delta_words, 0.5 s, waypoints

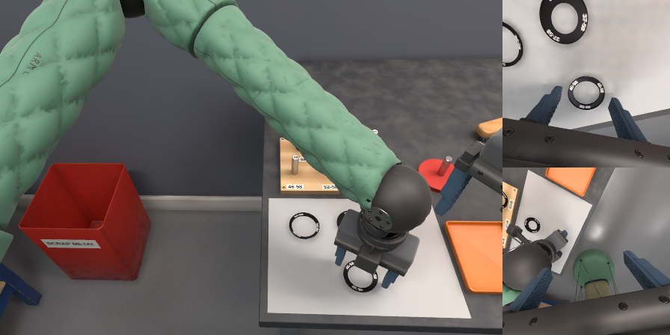R 238 332 180, 0 100 0, 60 0 -80, 110. L 169 591 274, 0 100 0, 86 0 -51, 72. Camera 1441, -3 75 66, 100 4 0

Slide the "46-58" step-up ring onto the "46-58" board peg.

R right 0 L left 1 down 18 near 1
